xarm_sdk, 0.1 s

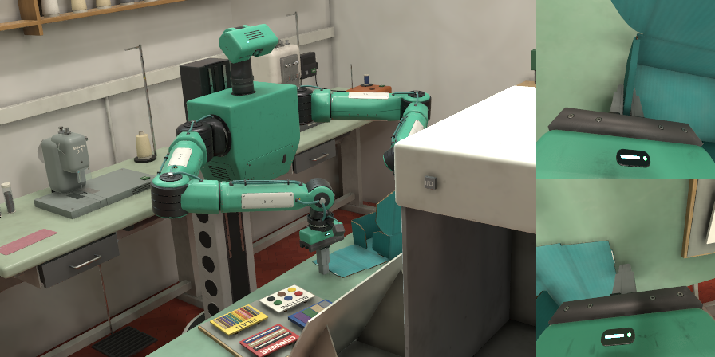R 587 -307 816, -1 0 -100, -22 -97 0, 0. L 678 86 831, 59 -16 -79, -25 -97 1, 9. Base. Camera 1647 -1607 1650, -65 69 -32, 74 66 -8
right.set_servo_cartesian([587.3, -307.1, 815.7, 180.0, 0.4, -12.9])
right.set_gripper_position(0)
left.set_servo_cartesian([678.1, 86.3, 830.8, 179.5, -37.6, -14.1])
left.set_gripper_position(67)
base.move(0.0, 0.0, 0.0)

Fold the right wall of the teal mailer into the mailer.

right.set_servo_cartesian([589.7, -305.2, 809.2, 180.0, 0.2, -12.8])
left.set_servo_cartesian([681.3, 85.7, 819.6, 179.0, -40.0, -13.3])
left.set_gripper_position(2)
